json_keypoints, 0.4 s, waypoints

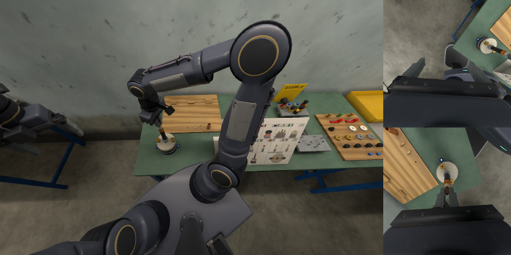R 378 -73 275, 1 0 -100, -58 81 0, 9. L 384 226 409, 0 0 -100, 0 -100 0, 110. Base. Head -32 59. Camera 30 -35 764, 44 -27 -86, -52 -85 0
{"right": {"points": [377.6, -72.9, 394.7, 386.5, -84.5, 274.8, 369.9, -61.2, 274.7]}, "left": {"points": [384.4, 226.2, 529.0, 384.1, 161.1, 409.1, 384.1, 291.1, 409.0]}, "base": [0.0, 0.0, 0.000], "head": [-0.552, 1.028]}

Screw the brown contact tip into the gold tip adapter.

{"right": {"points": [378.0, -72.8, 390.7, 384.0, -81.0, 270.7, 372.4, -64.7, 270.7]}, "left": {"points": [384.3, 226.7, 528.9, 384.2, 161.7, 408.9, 384.2, 291.7, 408.9]}, "base": [0.4, -0.3, 0.001], "head": [-0.550, 1.028]}
